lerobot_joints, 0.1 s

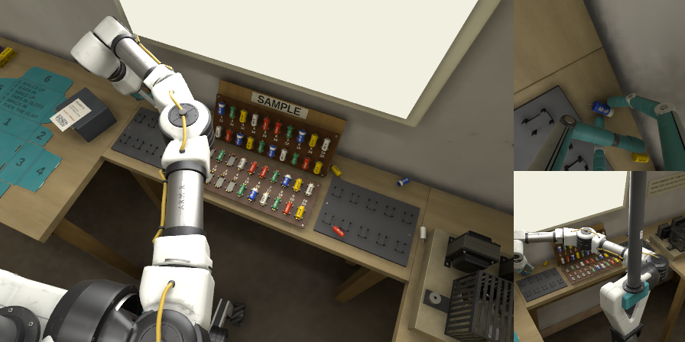R joints 95 -11 -89 44 -114 90 -58, 696 156 9, 30 -21 -93, 36 -88 31, 48, tips 0 53 154, 17 10 200, -17 9 200. Torso joints 247. Base. Camera 95 -334 873, 45 13 -88, 24 -97 -2
{"j1.pos": 95.4, "j2.pos": -11.3, "j3.pos": -89.2, "j4.pos": 44.5, "j5.pos": -113.8, "j6.pos": 89.5, "j7.pos": -57.9, "grip.pos": 28, "thumb_x.pos": 0.0, "thumb_y.pos": 53.1, "thumb_z.pos": 154.3, "index_x.pos": 16.8, "index_y.pos": 10.2, "index_z.pos": 199.5, "middle_x.pos": -16.7, "middle_y.pos": 9.4, "middle_z.pos": 199.8, "t1.pos": 247.4, "forward.pos": 0.0, "left.pos": 0.0, "turn_left.pos": 0.0}

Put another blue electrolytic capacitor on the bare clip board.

{"j1.pos": 95.1, "j2.pos": -11.5, "j3.pos": -89.3, "j4.pos": 44.2, "j5.pos": -113.9, "j6.pos": 89.3, "j7.pos": -57.9, "grip.pos": 28, "thumb_x.pos": 0.0, "thumb_y.pos": 53.1, "thumb_z.pos": 154.2, "index_x.pos": 16.5, "index_y.pos": 9.5, "index_z.pos": 199.8, "middle_x.pos": -16.9, "middle_y.pos": 9.4, "middle_z.pos": 199.8, "t1.pos": 247.4, "forward.pos": 0.0, "left.pos": -0.1, "turn_left.pos": 0.0}
